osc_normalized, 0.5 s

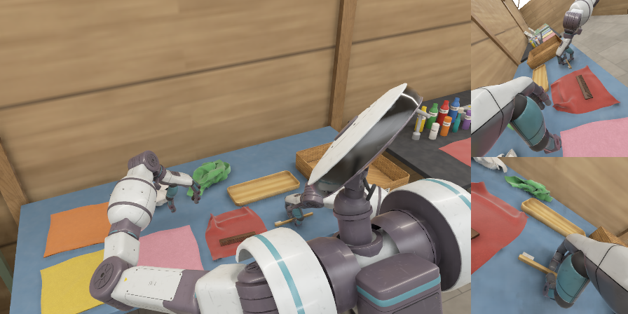R 673 -214 799, 0 0 -100, 100 -8 0, 0, tips 24 44 133, 27 69 135, 9 54 82. L 797 209 954, 0 -2 -100, -17 98 -2, 75, tips 21 -10 153, 29 -105 155, 6 -106 155. Base. Camera -342 420 1898, 78 -30 -55, -38 -92 -4

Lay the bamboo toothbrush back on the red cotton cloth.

[0.000, -0.002, 0.078, 0.000, 0.000, 0.000, 1.00, 0.000, 0.000, 0.000, 0.000, 0.000, 0.000, 0.000, 0.000, 0.000, 0.000, 0.000, 0.000, 0.000, 0.000, 0.000, -0.25, 0.000, 0.000, 0.000, 0.000, 0.000, 0.000, 0.000, 0.000, 0.000, 0.000, 0.000, 0.000]
